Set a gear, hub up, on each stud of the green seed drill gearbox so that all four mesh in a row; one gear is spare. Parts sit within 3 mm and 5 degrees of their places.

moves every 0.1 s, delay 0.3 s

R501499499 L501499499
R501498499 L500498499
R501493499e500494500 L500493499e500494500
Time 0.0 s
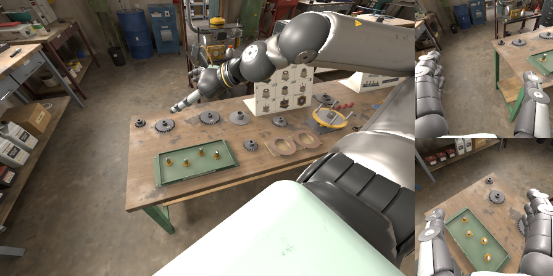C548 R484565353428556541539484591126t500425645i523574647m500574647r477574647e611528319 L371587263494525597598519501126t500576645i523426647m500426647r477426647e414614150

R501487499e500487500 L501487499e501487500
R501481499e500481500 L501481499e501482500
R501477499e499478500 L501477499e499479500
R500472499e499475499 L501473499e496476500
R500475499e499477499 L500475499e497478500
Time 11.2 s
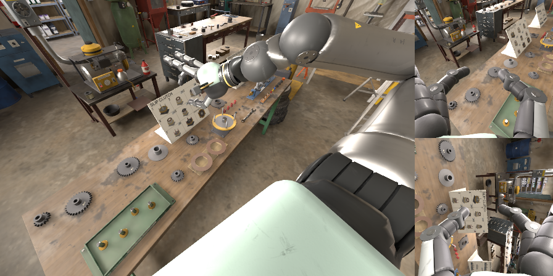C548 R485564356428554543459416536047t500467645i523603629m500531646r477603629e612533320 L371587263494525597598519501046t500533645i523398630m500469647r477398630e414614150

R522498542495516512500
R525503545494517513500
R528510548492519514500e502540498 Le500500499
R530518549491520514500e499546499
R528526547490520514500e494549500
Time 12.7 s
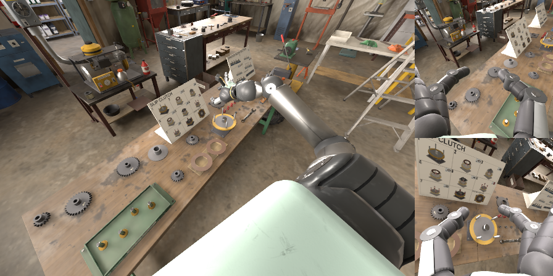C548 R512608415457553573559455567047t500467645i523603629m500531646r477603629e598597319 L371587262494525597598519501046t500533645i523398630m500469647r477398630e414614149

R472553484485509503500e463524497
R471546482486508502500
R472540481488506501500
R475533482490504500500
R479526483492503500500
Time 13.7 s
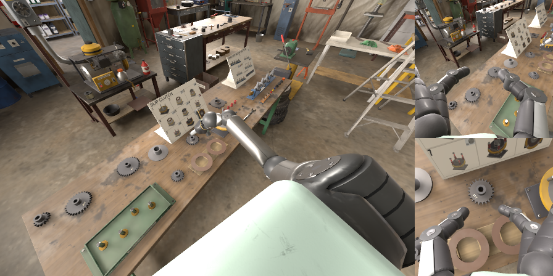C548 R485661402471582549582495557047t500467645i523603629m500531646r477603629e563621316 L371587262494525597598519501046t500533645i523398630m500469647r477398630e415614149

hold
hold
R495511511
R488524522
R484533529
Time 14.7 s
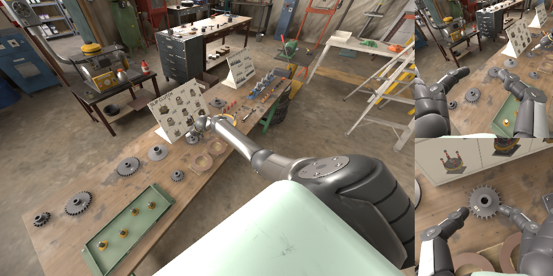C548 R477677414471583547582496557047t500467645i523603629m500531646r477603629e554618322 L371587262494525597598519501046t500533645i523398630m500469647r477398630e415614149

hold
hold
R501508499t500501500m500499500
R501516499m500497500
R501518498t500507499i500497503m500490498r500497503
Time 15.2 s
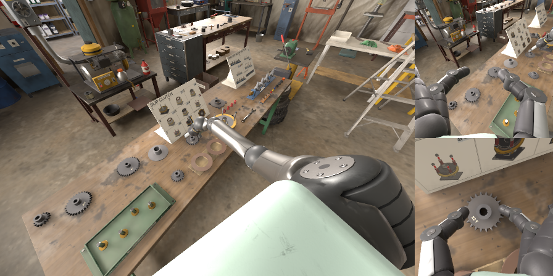C548 R475682418471583548582495557047t500467645i523603629m500531646r477603629e548616325 L371587262494525597598519501046t500533645i523398630m500469647r477398630e415614149

R501517499t500502500i500499500m500498500r500499500
R501515499t500505500i500499501m500494499r500499501e495498502
R501510499t500499501i500501499m500504501r500501499
R501504499i500503497m500503501r500503497
hold
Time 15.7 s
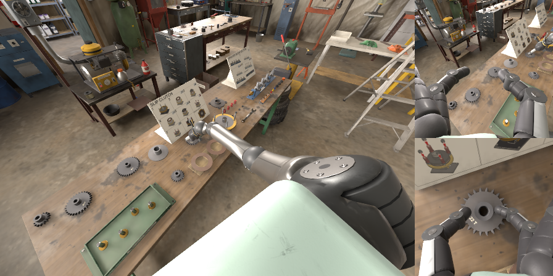C548 R475691418471583548582496557038t500470644i523600631m500526646r477600631e546616324 L371587262494525597598519501046t500533645i523398630m500469647r477398630e415614149

R501499499
Rt500504500i500502498m500496500r500502498
Rt500508500m500493500
Rt500511500m500489500
Rm500492500
Rt500505498i500502498m500492497r500502498
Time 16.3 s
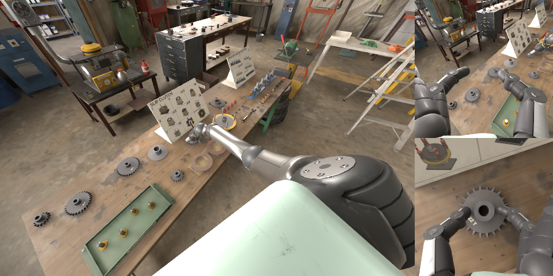C548 R475692418471583548582495557038t500471645i523600631m500527647r477600631e545616325 L371587262494525597598519501046t500533645i523398630m500469647r477398630e415614149

Rt500512495i500499501m500480492r500499501
Rt500520491i500496503m500469484r500496503
Rt500521491i500494505m500469485r500494505
R501494499t500522491i500493505m500467485r500493505
R501485499i500493505m500468485r500493505
R500472500500500501500
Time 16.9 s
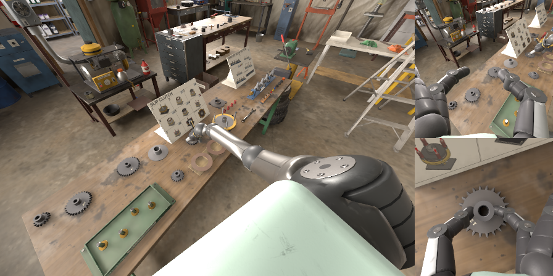C548 R475692418471583548582495557025t500478645i523597634m500520646r477597634e545616324 L371587262494525597598519501046t500533645i523398630m500469647r477398630e415614149

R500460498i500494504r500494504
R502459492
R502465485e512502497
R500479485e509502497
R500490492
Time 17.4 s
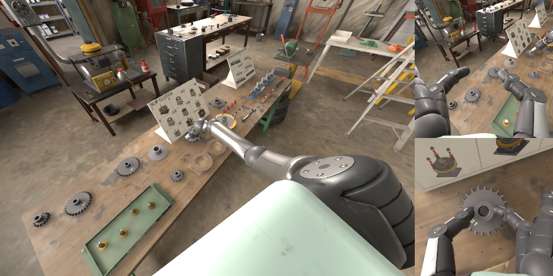C548 R475683417471583547582496557025t500478645i523589640m500520646r477589640e549616324 L371587262494525597598519501046t500533645i523398630m500469647r477398630e415614149

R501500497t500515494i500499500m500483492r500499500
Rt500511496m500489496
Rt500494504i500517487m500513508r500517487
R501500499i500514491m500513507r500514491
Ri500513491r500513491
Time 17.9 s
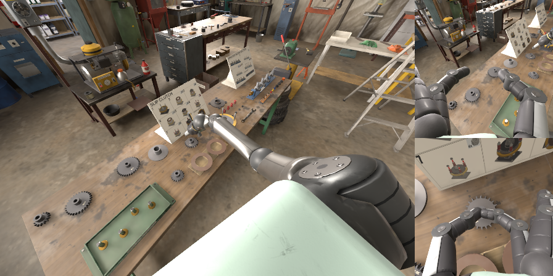C548 R475673413471583548582496557000t500490641i523585642m500502639r477585642e553617323 L371587262494525597598519501046t500533645i523398630m500469647r477398630e414614150

R501500499t500495502i500507495m500508502r500507495
R500504499t500493501m500508501
R499508498t500491500m500510500
R500511497t500488500m500511500
R500511497t500488500m500512500
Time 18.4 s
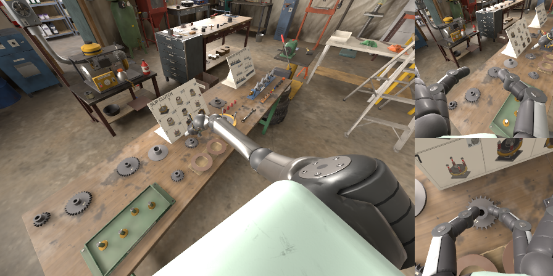C548 R475674413471583548582496557012t500484645i523600631m500514646r477600631e553617323 L371587262494525597598519501046t500533645i523398630m500469647r477398630e415614149

R500510497t500490500
R500510498
R499510497
R499509498
R500505498
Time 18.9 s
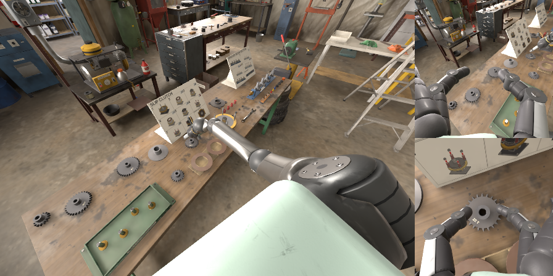C548 R474680412471583547582496557042t500469645i523602629m500530647r477602629e552618322 L371587262494525597598519501046t500533645i523398630m500469647r477398630e415614149

hold
hold
R502505499t500501500m500499500
R502512499m500497500
R501516499500500499500t500505499i500498502m500492498r500498502
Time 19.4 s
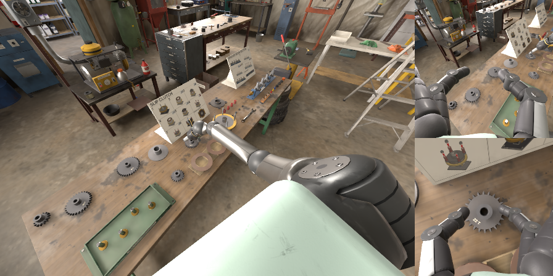C548 R474683412471583547582496557046t500467645i523602629m500531647r477602629e551619321 L371587262494525597598519501046t500533645i523398630m500469647r477398630e415614149

R501515500t500501500i500501500m500498500r500501500
R501512499t500501500m500501500
R502509499
R501504499
hold
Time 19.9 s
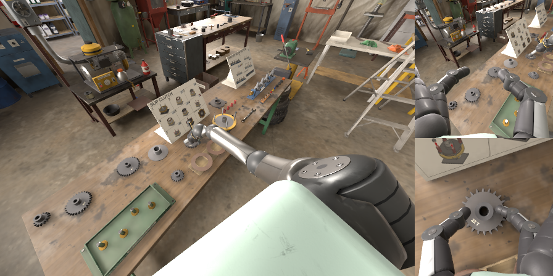C548 R474690411472583547582495557039t500469645i523603629m500526646r477603629e549619321 L371587262494525597598519501046t500533645i523398630m500469647r477398630e415614149

hold
Rt500501500i500501499m500498500r500501499
Rt500505500m500495500
Rt500508500m500491500
Rt500511500m500489500
Rm500493500
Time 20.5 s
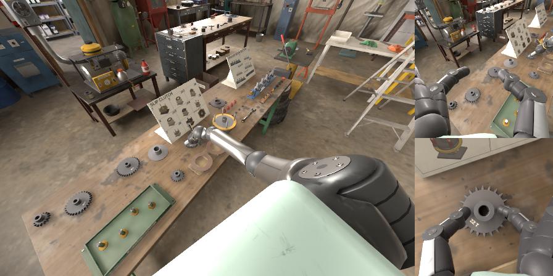C548 R474692411472583547582495557039t500470645i523601631m500527646r477601631e549619321 L371587262494525597598519501046t500533645i523398630m500469647r477398630e415614149

Rt500504499i500501499m500492498r500501499
Rt500511495i500498501m500480491r500498501
Rt500518491i500495504m500469484r500495504
R501498499t500519491i500493505m500469484r500493505
R501489499t500522492i500495504m500468485r500495504
R501477499t500521492i500497502r500497502e507497503
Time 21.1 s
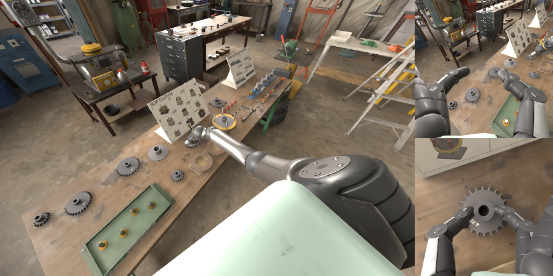C548 R474692412472583548582495557025t500477645i523598633m500520646r477598633e549619321 L371587262494525597598519501046t500533645i523398630m500469647r477398630e415614149

R499463497i500499501r500499501e509496503
R498456492e508498501
R495462484i500498501r500498501
R493474480
R494487485
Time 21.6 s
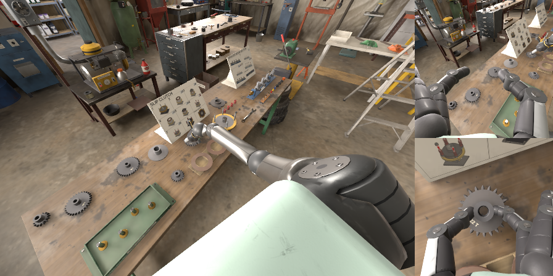C548 R474684411472583548582495557024t500478644i523590639m500520646r477590639e552619321 L371587262494525597598519501046t500533645i523398630m500469647r477398630e415614149

Ri500497502r500497502
Ri500496502r500496502
hold
hold
Ri500497501r500497501
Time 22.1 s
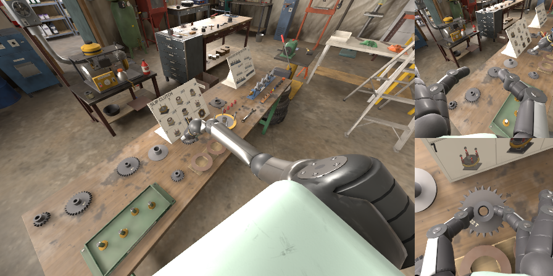C548 R471673404472583548582495557024t500478644i523587641m500520646r477587641e553620319 L371587262494525597598519501046t500533645i523398630m500469647r477398630e415614149

R498497489501498501500
R492497475501494500500i500496502r500496502
R486497461500489500500i500496502r500496502
R482496454500486500500e506507489
R482497452500485500500
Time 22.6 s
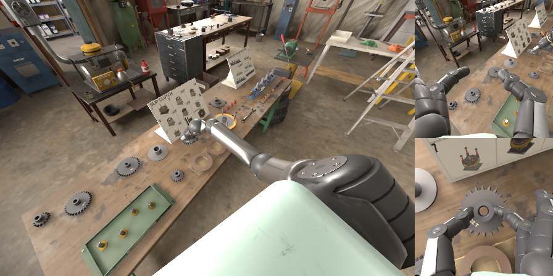C548 R470673401470583547581495559024t500478644i523581643m500520646r477581643e555622317 L371587262494525597598519501046t500533645i523398630m500469647r477398630e415614149

R482497451500483500500
R482497452500482500500
R482497453500482500500e501504493
R482498453499482500500e499503495
R483498454499482500500e497503496
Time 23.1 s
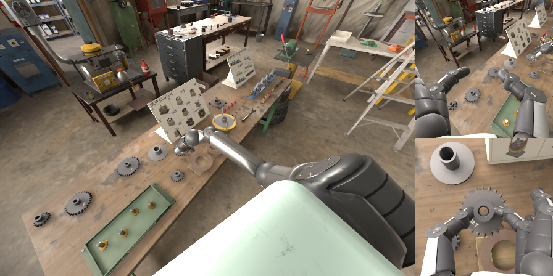C548 R460673377459583538561495579024t500478644i523578645m500520646r477578645e558626310 L371587262494525597598519501046t500533645i523398630m500469647r477398630e415614149

R483497454500481500500
R483497455500482500500
R483497454500482500500
R482497454500482500500
R482497453500482500500
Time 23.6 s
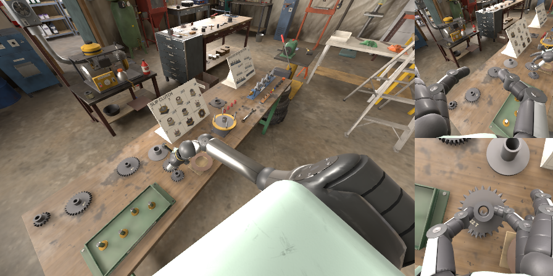C548 R451672354450583523534494594024t500478644i523578645m500520646r477578645e557627308 L371587262494525597598519501046t500533645i523398630m500469647r477398630e415614149

R482497452499482500500
R482498453499483500500
R482500454500485501500e484502497
R484502458500487500500
R488503466500490500500
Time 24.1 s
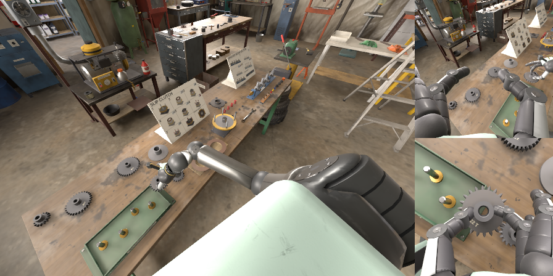C548 R439672326445583503498495600024t500478644i523578645m500520646r477578645e549630305 L371587262494525597598519501046t500533645i523398630m500469647r477398630e415614150

R494502479500494500500
R499500491
hold
hold
R502498500
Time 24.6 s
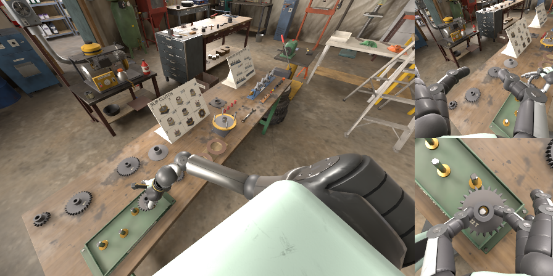C548 R432674308445584493479494598024t500478644i523578645m500520646r477578645e544631303 L371587262494525597598519501046t500533645i523398630m500469647r477398630e415614150

hold
R502498500
hold
hold
R502498500
hold
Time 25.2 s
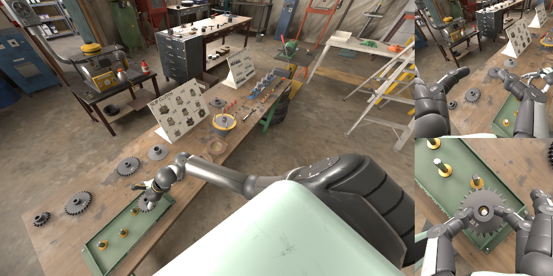C548 R432674308445584493479495598024t500478644i523578645m500520646r477578645e544631303 L371587262494525597598519501046t500533645i523398630m500469647r477398630e415614150

R502498500
R503501500
R504504501
R504506500
R502506500
R502509499
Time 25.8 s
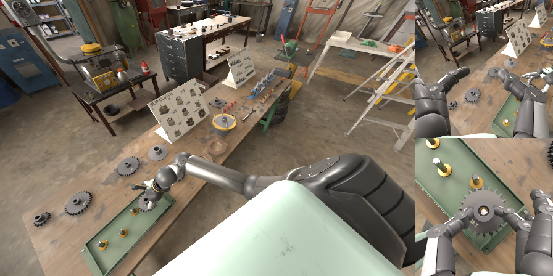C548 R432675309445584493479495598024t500478644i523578645m500520646r477578645e545631303 L371587262494525597598519501046t500533645i523398630m500469647r477398630e415614150

R502511500
R502512500
R501510500
R502509500
R502508499
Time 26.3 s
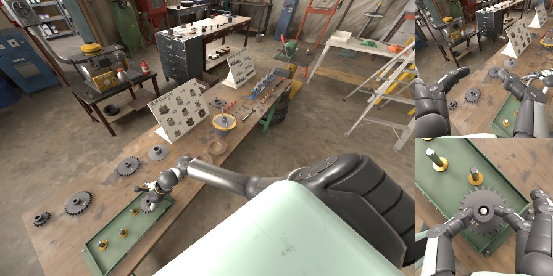C548 R432680309446584493479495598024t500478644i523578645m500520646r477578645e547631301 L371587262494525597598519501046t500533645i523398630m500469647r477398630e415614150

R502508499
R502506500
R502502500
hold
hold
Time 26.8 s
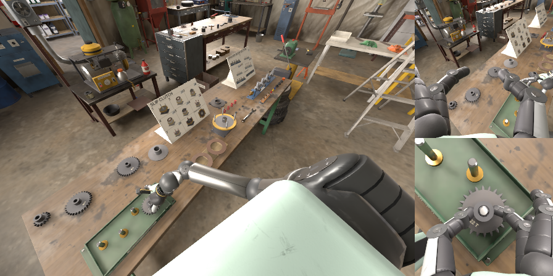C548 R432687309445584493479495598024t500478644i523578645m500520646r477578645e548632300 L371587262494525597598519501046t500533645i523398630m500469647r477398630e415614150

R501501500t500511497m500483494
Rt500499500m500499500
Rm500501500
hold
Rt500499500m500500499
Rm500501500
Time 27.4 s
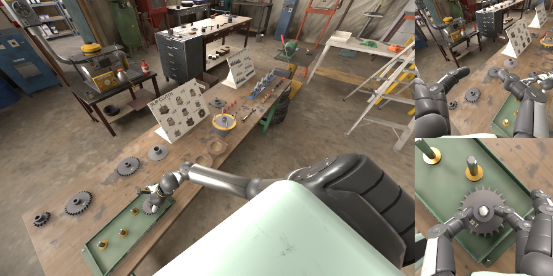C548 R432687309445583493479495598027t500476644i523578645m500521647r477578645e547632300 L371587263494525597598519501046t500533645i523398630m500469647r477398630e414614150

R502492500t500497500m500503500
R502477500t500492500i500510495m500508500r500510495
R507469509500503500500t500490500i500514492m500509500r500514492
R517471524500508499500t500493500i500514492m500506500r500514492e507495510
R525481535500513499500t500497500i500513491r500513491e514494511
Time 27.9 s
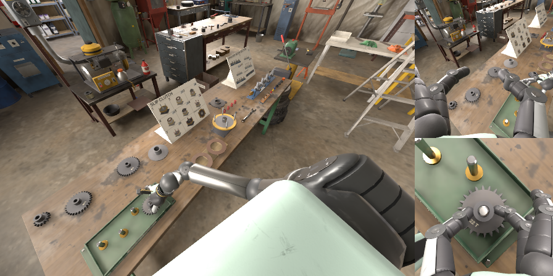C548 R432686309445584493479495598032t500474644i523578645m500524646r477578645e547632301 L371587263494525597598519501046t500533645i523398630m500469647r477398630e414614150

R528491541499517499500i500512491r500512491
R528500541499518498500
R527503540499518498500i500506495r500506495
R526506540500519498500
R527511540500519498500
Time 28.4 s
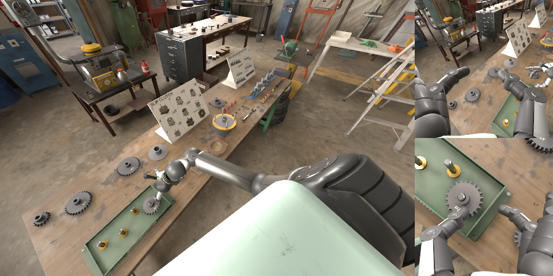C548 R441675323446584503498495600046t500467644i523596634m500531646r477596634e553630304 L371587263494525597598519501046t500533645i523398630m500469647r477398630e415614150

R525515535500516499500
R520515529500512499500
R514512519500508499500
R506505508501504500500
R502501501
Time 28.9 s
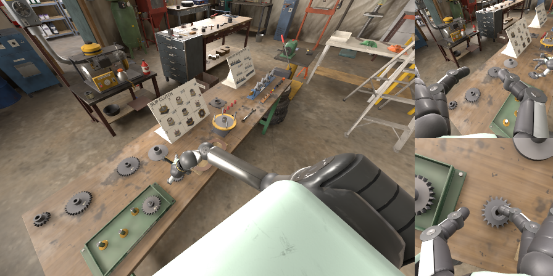C548 R456681346453586520532496594046t500467644i523602630m500531646r477602630e562629303 L371587262494525597598519501046t500533645i523398630m500469647r477398630e414614150

hold
hold
hold
R501509501t500501500m500499500
R500518501m500498500e501499502
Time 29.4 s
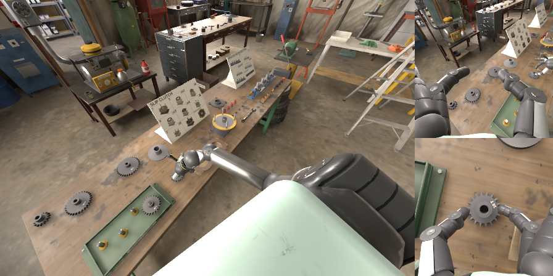C548 R458684350455586523537495593046t500467644i523602630m500531646r477602630e563629303 L371587262494525597598519501046t500533645i523398630m500469647r477398630e414614150

R500519500t500506499i500498502m500490498r500498502
R501515500t500502500i500500499m500499500r500500499
R502509499t500504500i500499501m500494499r500499501
Rt500500501i500501499m500504501r500501499
Ri500503497r500503497
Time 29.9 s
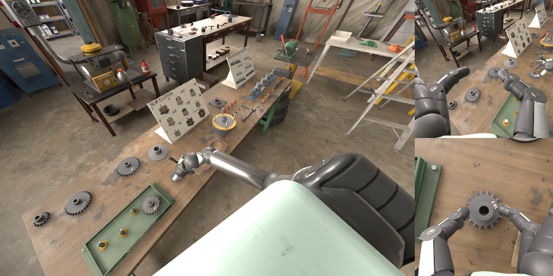C548 R458689350455586523537495593042t500468644i523602630m500528646r477602630e563629303 L371587262494525597598519501046t500533645i523398630m500469647r477398630e414614150

Rt500500501i500502498m500500501r500502498
Rt500504500m500495500
Rt500508500i500502498m500490500r500502498
Rt500511500m500489500
Rt500504500m500499500
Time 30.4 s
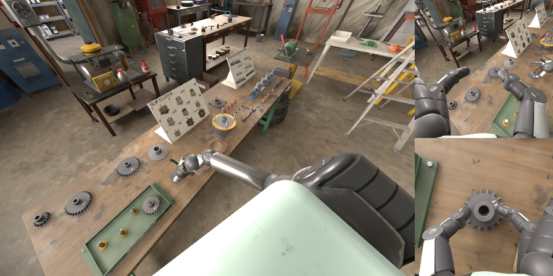C548 R458692350455586523537495593039t500470645i523600631m500527647r477600631e563629303 L371587262494525597598519501046t500533645i523398630m500469647r477398630e414614150

Rt500504498i500501499m500491496r500501499
Rt500512494i500499501m500478490r500499501
Rt500520491i500496504m500468484r500496504
R500497500t500519492i500494505m500470486r500494505
R501488500t500521492i500493505m500469485r500493505
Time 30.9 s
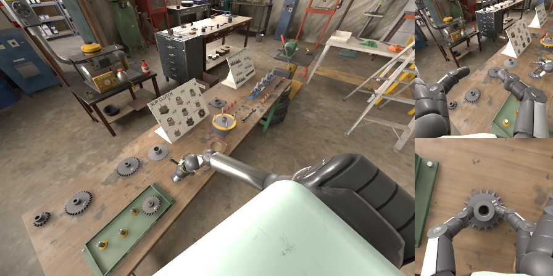C548 R458692350455586523537495593028t500476645i523600632m500522647r477600632e563629303 L371587262494525597598519501046t500533645i523398630m500469647r477398630e414614150

R500477499i500493505m500469486r500493505
R499465497
R496458494i500495503r500495503e490499505
R491464489
R486476484499499500500i500496502m500469485r500496502
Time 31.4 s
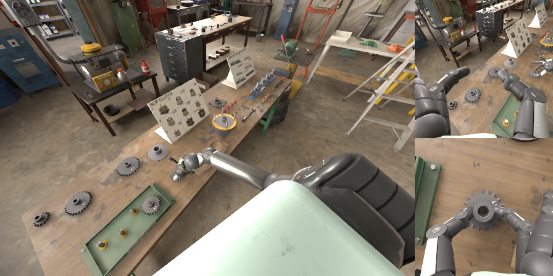C548 R458686350455586523537495593025t500477644i523591639m500520646r477591639e563629303 L371587262494525597598519501046t500533645i523398630m500469647r477398630e414614149

R490488487i500496502r500496502
Ri500496502r500496502
Ri500496502r500496502
R502498500i500496502r500496502
R500498498
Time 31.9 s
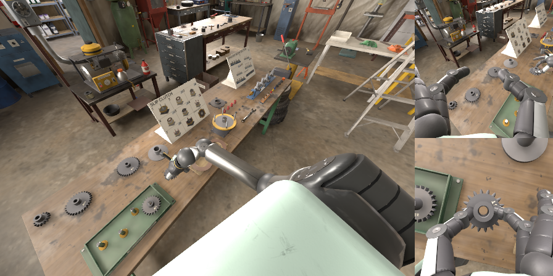C548 R453673345455586522537496593025t500477644i523585642m500520646r477585642e557630304 L371587262494525597598519501046t500533645i523398630m500469647r477398630e415614150

R491497489500494501500i500497501r500497501
R482497479500487500500
R479497476500484500500i500497501r500497501
R479498476500483500500
R481497478500483500500
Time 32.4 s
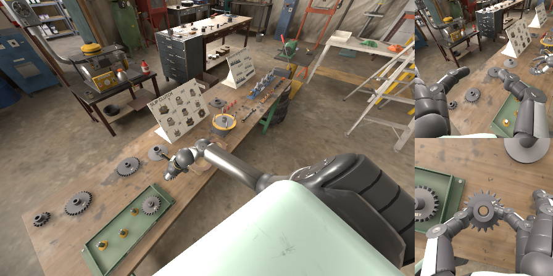C548 R450673341453586519531496595025t500477644i523580644m500520646r477580644e553630304 L371587262494525597598519501046t500533645i523398630m500469647r477398630e414614149

R482497479500483500500e483495509
R483497480500483501500e483494510
R483497480500482501500
R483497480500482500500
R482497480500483500500
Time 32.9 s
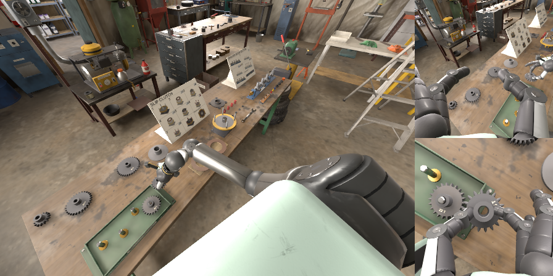C548 R439673329450586503499496600025t500477644i523578645m500520646r477578645e544628307 L371587262494525597598519501046t500533645i523398630m500469647r477398630e415614150

R482497480500483500500
R482497480500483501500e478489512
R482498480500483501500e479483519
R482499480500482500500e477480520
R480499479500482500500e472482512
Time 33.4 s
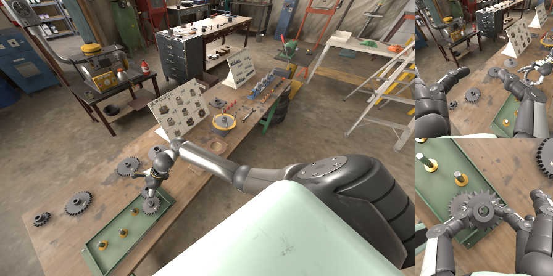C548 R428672318451586487467496594025t500477644i523578645m500520646r477578645e533624312 L371587262494525597598519501046t500533645i523398630m500469647r477398630e415614150

R479500477500483500500e469486503
R481502478500486500500e471490498
R484502481500489500500e475492497
R492500489500493501500e485495498
Re495497499
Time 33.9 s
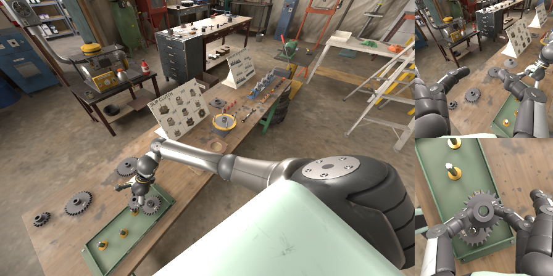C548 R417673306458586472438496579025t500477644i523578645m500520646r477578645e518616316 L371587262494525597598519501046t500533645i523398630m500469647r477398630e415614149

hold
hold
R502502500
R502505500
R502507500
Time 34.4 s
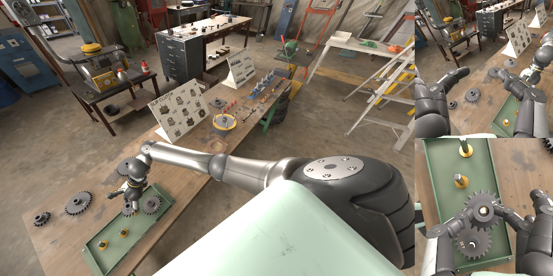C548 R413674302460586468432495573025t500477644i523578645m500520646r477578645e515615316 L371587262494525597598519501046t500533645i523398630m500469647r477398630e415614150

R502508500
R502510499
R502511500
R502512501501500500500
R501511500
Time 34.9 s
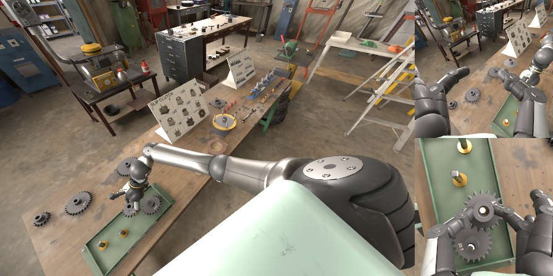C548 R413679302460586468432495573025t500477644i523578645m500520646r477578645e515616315 L371587262494525597598519501046t500533645i523398630m500469647r477398630e415614150

R501510500
R502508501
R502507501
R502507500
hold
